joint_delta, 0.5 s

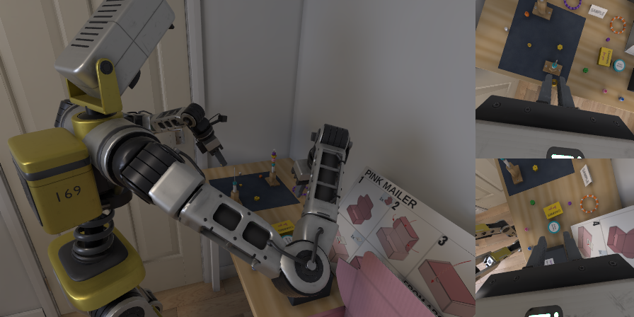R joints 35 55 -13 108 81 -100 152, 444 -296 224, 22 36 -91, 86 -52 0, 34. L joints 63 31 -66 119 -130 94 54, 444 56 190, 43 -17 -89, -37 -93 0, 12. Torso joints 449. Base. Camera -157 -646 648, 63 65 -44, 72 -69 0

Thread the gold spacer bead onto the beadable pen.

L511453489385486454449488 B500500500
